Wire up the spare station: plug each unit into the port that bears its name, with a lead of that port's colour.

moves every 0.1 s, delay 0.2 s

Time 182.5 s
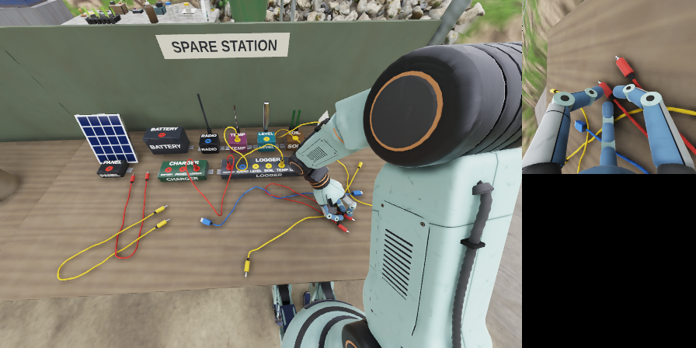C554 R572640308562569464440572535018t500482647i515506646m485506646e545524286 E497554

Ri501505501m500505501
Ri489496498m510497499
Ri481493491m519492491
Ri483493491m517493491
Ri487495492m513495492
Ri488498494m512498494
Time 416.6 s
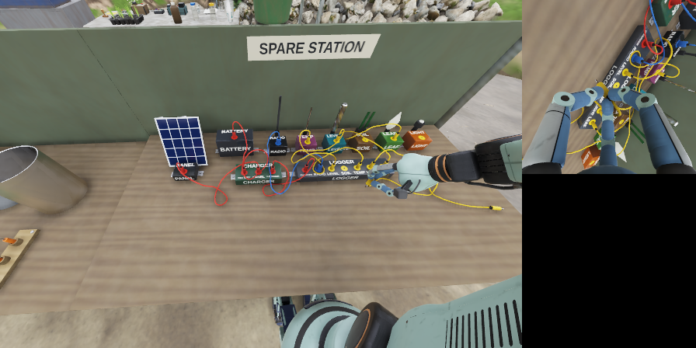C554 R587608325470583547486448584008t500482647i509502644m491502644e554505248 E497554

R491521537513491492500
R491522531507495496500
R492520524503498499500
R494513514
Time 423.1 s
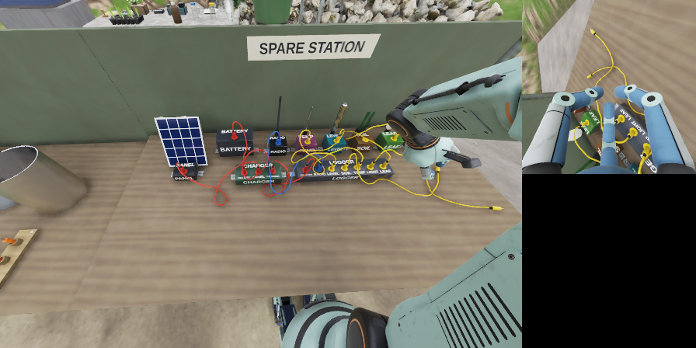C554 R627599326571570502430571500020t500482647i516509647m484509647e556508256 E497554

hold
hold
hold
B499497500
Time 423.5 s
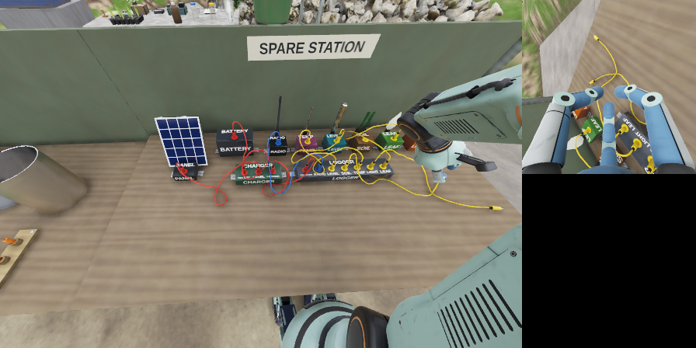C554 R631599324572570501430572499020t500482647i516509647m484509647e557508257 E497554

B499493500
B498488500
B497484500
B496479500
B495475500
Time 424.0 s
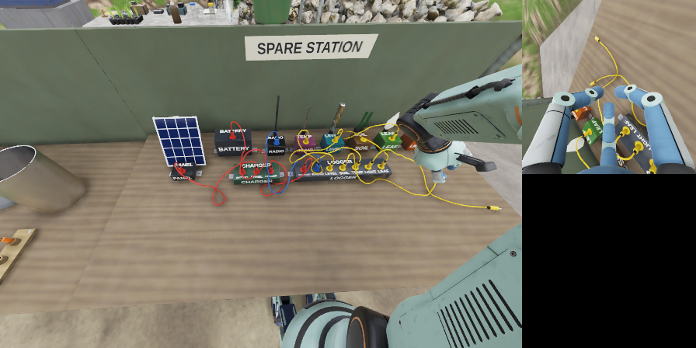C554 R631599324572569501431572499020t500482647i516509647m484509647e557508257 E497554

B494472499
B493469499
B493467500
B493465500
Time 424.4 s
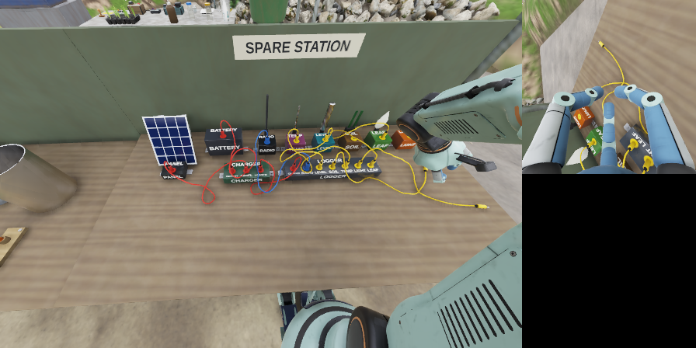C554 R631599324572569501431572499020t500482647i516509647m484509647e557508257 E497554

B493463500
B493463499
B493462499
B493463500
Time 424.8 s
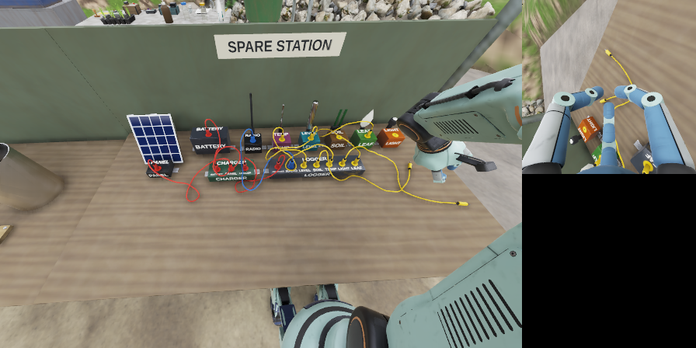C554 R631599324572570501430572499020t500482647i516509647m484509647e557508257 E497554

B493465500
B493468500
B493470500
B494472500
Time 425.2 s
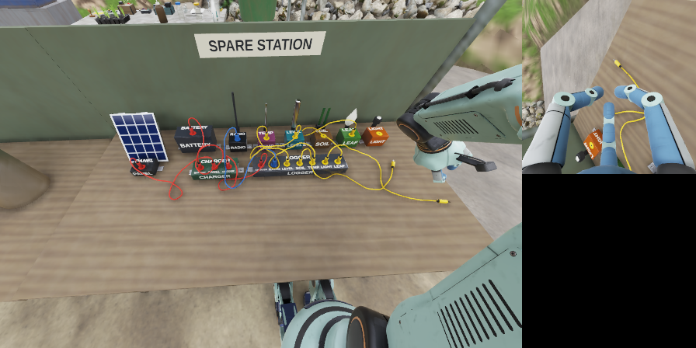C554 R631599324572570501430572499020t500482647i516509647m484509647e557508257 E497554

B495476499
B497480499
B498485500
B498490500
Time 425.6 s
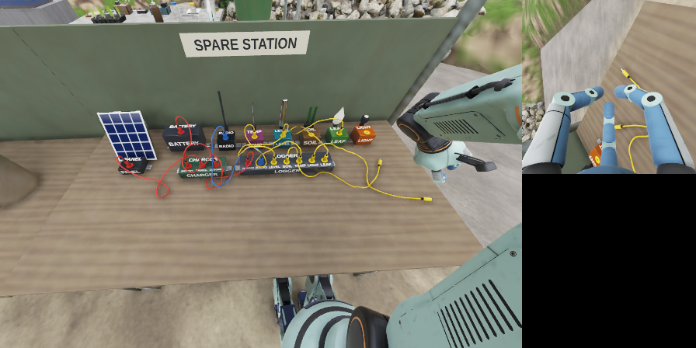C554 R631599324572570501430572499020t500482647i516509647m484509647e557508257 E497554

B498495500
hold
hold
hold
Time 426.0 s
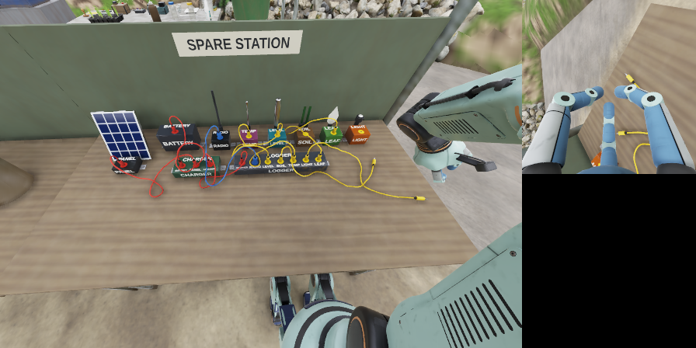C554 R631599324572570501430572499020t500482647i516509647m484509647e557508257 E497554

hold
hold
R503512502502504499500
R507526504504508499500
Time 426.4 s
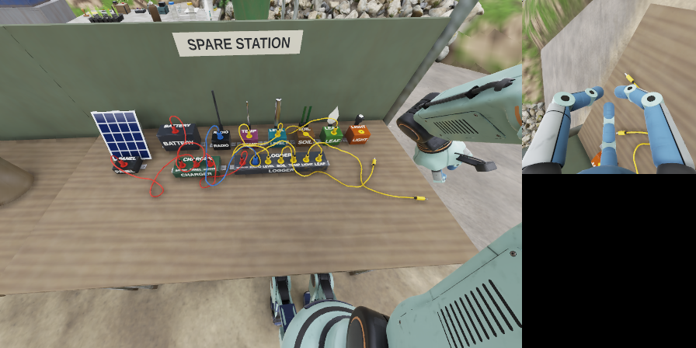C554 R631599324572570501430572499020t500482647i516509647m484509647e557508257 E497554

R509539505502509500500
R508546504500508500500
R506548504499506500500
R504546503498504501500
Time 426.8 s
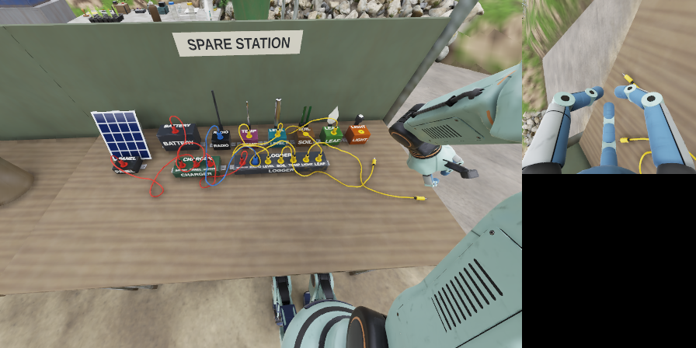C554 R633609325572569496431572508020t500482647i516509647m484509647e561511265 E497554

R502537502
R501527500
R500516499
R500507500
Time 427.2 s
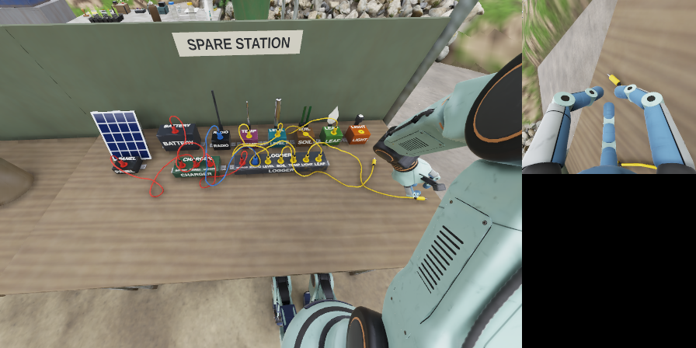C554 R635628326571569490431572510020t500482647i516509647m484509647e566519280 E497554

hold
hold
R500500500
hold
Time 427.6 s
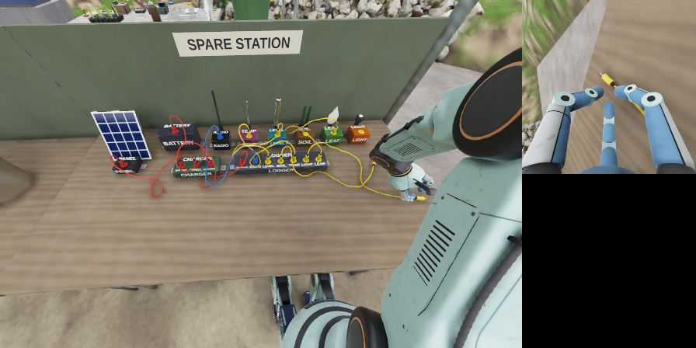C554 R635632326571570490431572510020t500482647i516509647m484509647e567522283 E497554

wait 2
R506505497499496500500
R512510494499493500500
R514512495500495500500
R514512497
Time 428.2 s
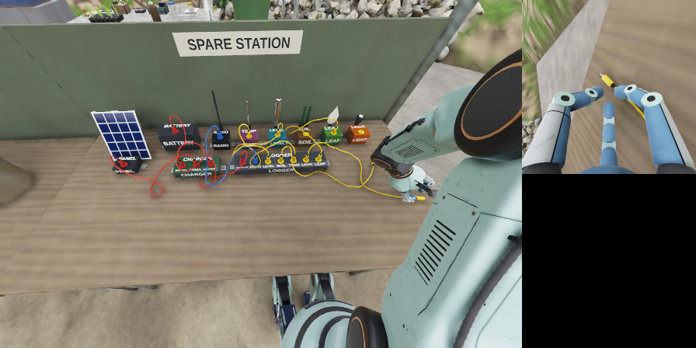C554 R637634325571570492431572507020t500482647i516509647m484509647e568522283 E497554

R511512499
R506511500
R502508500
R501505500
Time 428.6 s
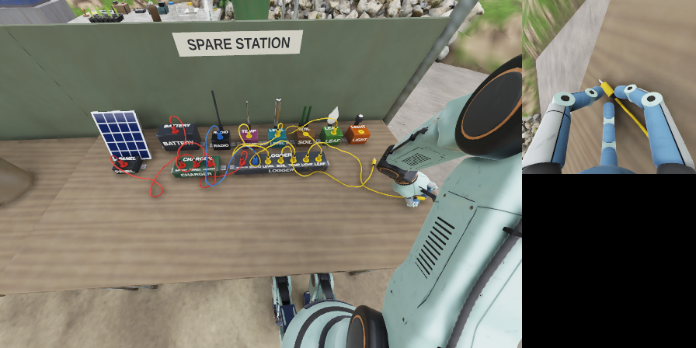C554 R642639324571570494430572505020t500482647i516509647m484509647e571524285 E497554

hold
Ri500503501m500502501
Rm500503501
Ri500504501
Ri490497499m510496499
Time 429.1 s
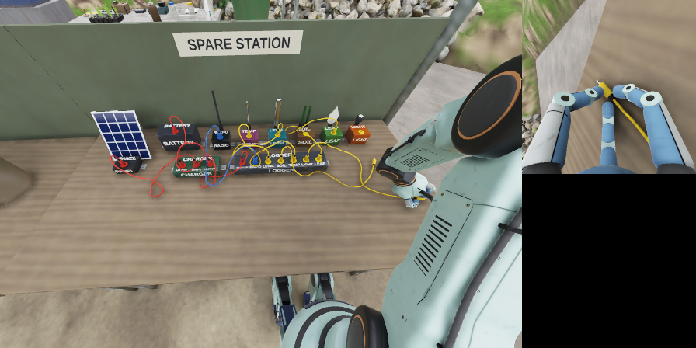C554 R642641324571570495430572505018t500482647i515506646m485507646e572525286 E497554

Ri481492490m518492491
Ri483493491m516493492
Ri487495492m512495493
Ri489498494m511499494
Ri489499495m511499495
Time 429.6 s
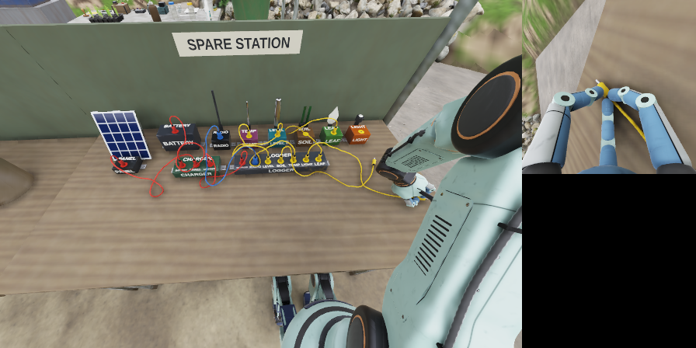C554 R642641324571570494430572505007t500482647i508502644m491502644e572525286 E497554

hold
hold
hold
hold
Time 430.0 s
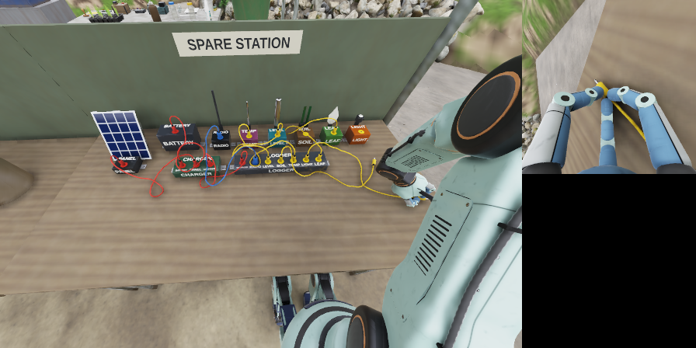C554 R642641324571570494430572505007t500482647i508501644m491501644e572525286 E497554

R498484501
R495467502501500500500
R490455505504502500500
R487450509507503501500
R484450513511505503500
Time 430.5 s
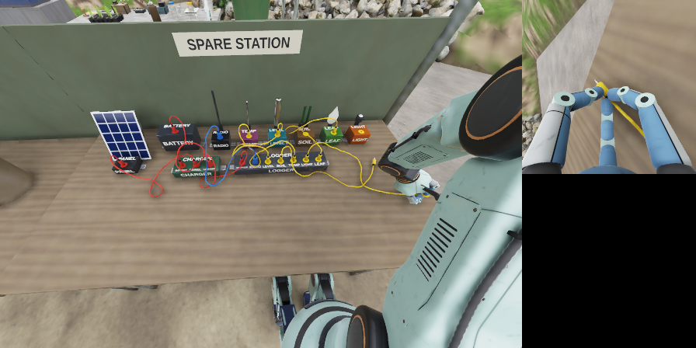C554 R641634325572570495431572506007t500482647i508501644m492501644e570522282 E497554

R481451516515507504500
R479454520517508507500
R478458523517508509500
R478462526517508512500
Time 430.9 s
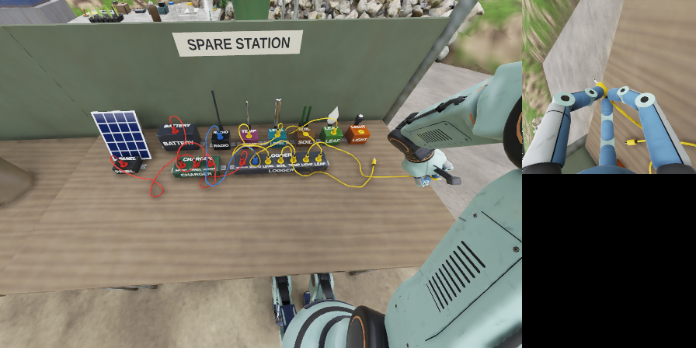C554 R634613331569572501429567522007t500482647i508501644m492501644e562513269 E497554

R477467528517508515500
R477471531517509517500
R478474533517508519500
R480480534516508521500
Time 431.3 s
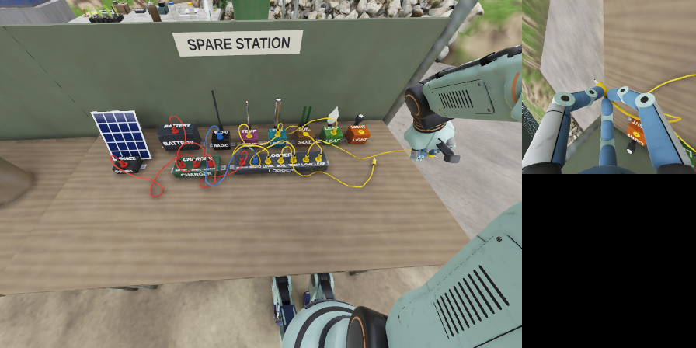C554 R624596342557581513424546546007t500482647i508501644m492501644e559509261 E497554

R482484534515508523500
R485490535514507523500
R487495535514506524500
R491500535514506525500
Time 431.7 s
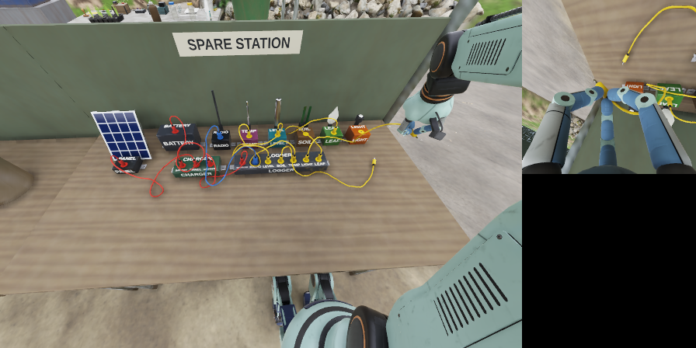C554 R615587357533590527423509563007t500482647i508501644m492501644e560510262 E497554

R494504536513506526500
R497511536512506527500
R501517534512506526500
R506525533511507526500
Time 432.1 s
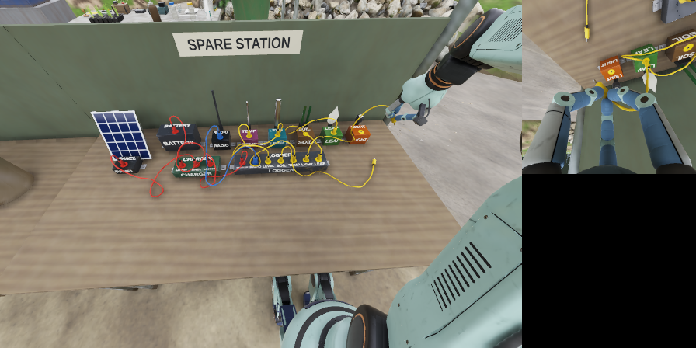C554 R609586373503590544434469569007t500482647i508501644m492501644e566514270 E497554

R510533531510507525500
R514540527507506518500
R516544521504504511500
R513541514
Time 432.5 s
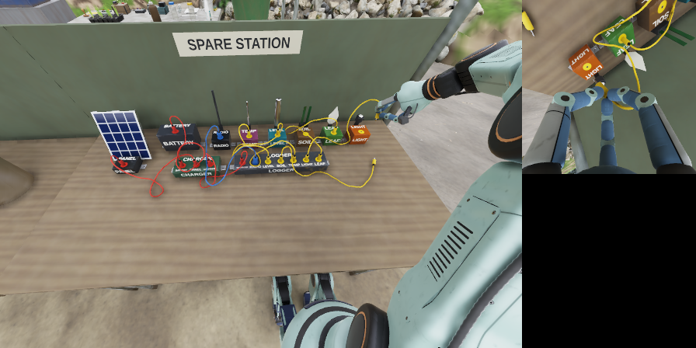C554 R609595388476578558459438567007t500482647i508501644m492501644e578523282 E497554

R510532507
R506519502
R503509500500501500500
R501504500
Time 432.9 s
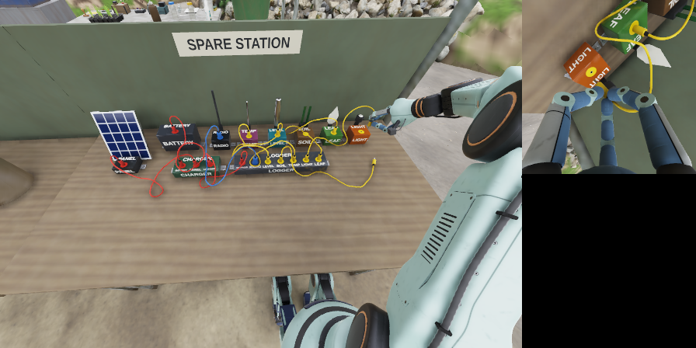C554 R614611394470573561467432566007t500482647i508501644m492501644e586534290 E497554

hold
hold
hold
R497502507502500502500
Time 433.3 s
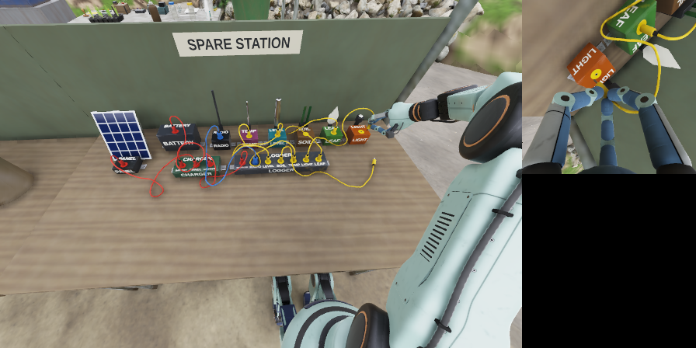C554 R615613395471573562468432566007t500482647i508501644m492501644e586535291 E497554

R495504514503500504500
R496504511
hold
R500500500
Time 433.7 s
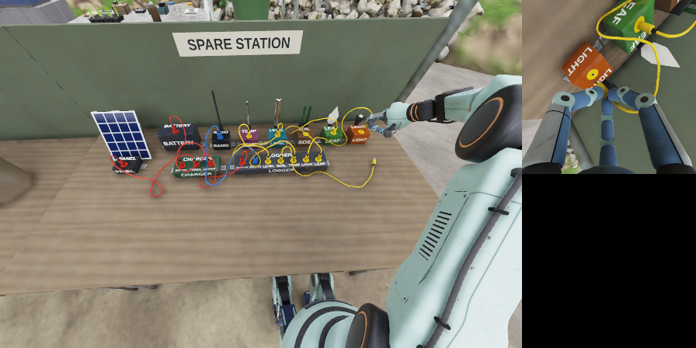C554 R614614398469571563470430564007t500482647i508501644m492501644e587537292 E497554

hold
hold
hold
R499504498
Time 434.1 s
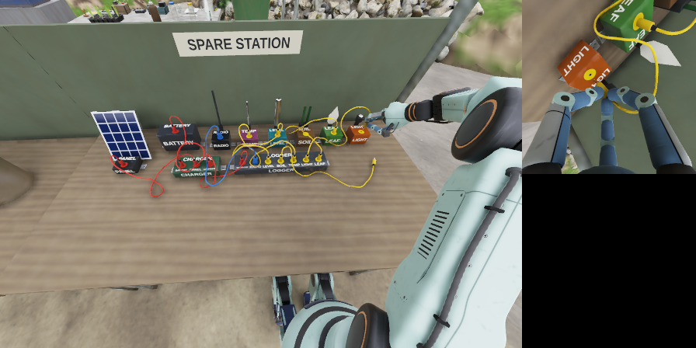C554 R614614399469571563470429564007t500482647i508501644m492501644e587537293 E497554

R499508496500500499500
R499508499
R500506503
R501505504
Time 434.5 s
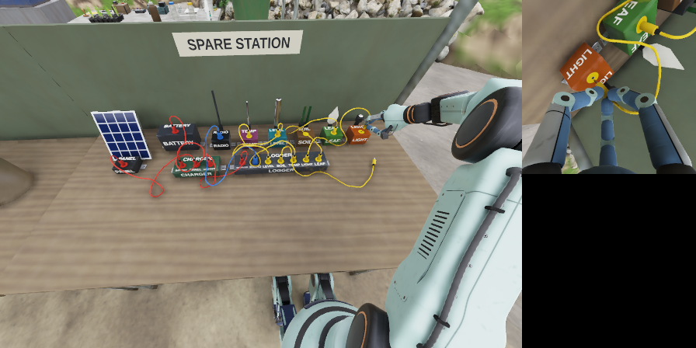C554 R614617398469571563470429564007t500482647i508501644m492501644e587537293 E497554

R501505504
R501506501
R501507498
hold
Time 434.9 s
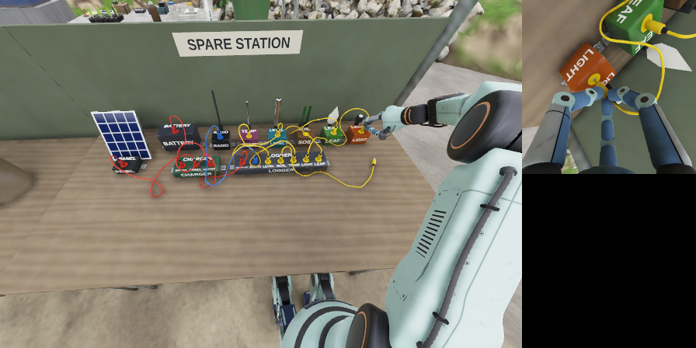C554 R614619399469571563470429564007t500482647i508501644m492501644e588539294 E497554

R500504499
hold
hold
R500506499
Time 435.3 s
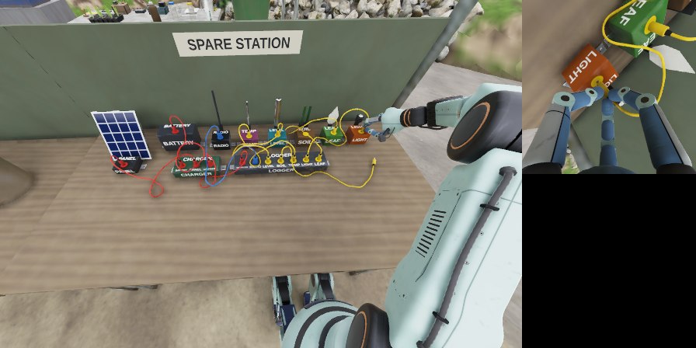C554 R614620399469571564470429564007t500482647i508503644m492502644e588539294 E497554

R501511499
R502514498
R501516498i489494494m511495494
R501518498
